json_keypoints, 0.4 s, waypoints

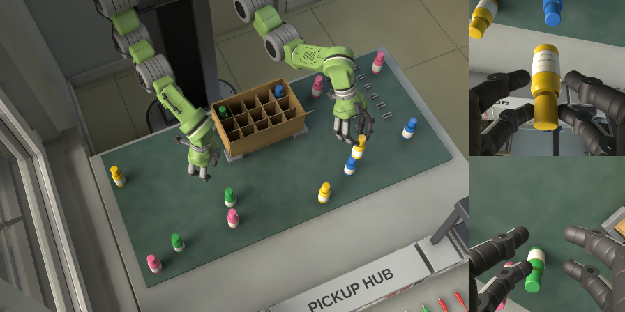R 583 -134 158, 0 -1 -100, -69 73 0, 31, tips 19 -23 146, 18 23 147, -18 23 147, -18 -23 147. L 716 301 243, 50 10 -86, -18 98 0, 30, tips 18 23 146, 18 -23 146, -18 -18 147, -18 17 147. Base. Camera 1333 -285 1647, -45 15 -88, 39 92 -4
{"right": {"points": [582.9, -133.1, 277.9, 600.3, -152.3, 158.0, 565.4, -115.3, 157.8], "thumb": [18.7, -23.4, 146.5], "index": [18.4, 23.4, 146.6], "middle": [-18.4, 22.8, 146.9], "ring": [-18.4, -22.6, 146.8]}, "left": {"points": [655.2, 289.8, 346.3, 710.9, 326.0, 243.3, 720.2, 276.6, 243.2], "thumb": [18.5, 23.3, 146.1], "index": [18.4, -23.0, 146.1], "middle": [-18.4, -17.8, 146.7], "ring": [-18.4, 16.9, 147.0]}, "base": [0.0, 0.0, 0.000]}

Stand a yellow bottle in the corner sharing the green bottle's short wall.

{"right": {"points": [582.7, -133.1, 277.9, 600.4, -152.3, 158.1, 565.3, -115.2, 157.8], "thumb": [18.7, -23.5, 146.4], "index": [18.4, 23.4, 145.9], "middle": [-18.4, 22.4, 146.8], "ring": [-18.4, -22.0, 147.0]}, "left": {"points": [605.8, 223.4, 385.2, 667.3, 250.0, 282.5, 668.5, 200.0, 282.5], "thumb": [18.5, 23.4, 146.1], "index": [18.4, -22.2, 146.0], "middle": [-18.4, -7.0, 142.8], "ring": [-18.4, 5.1, 143.1]}}
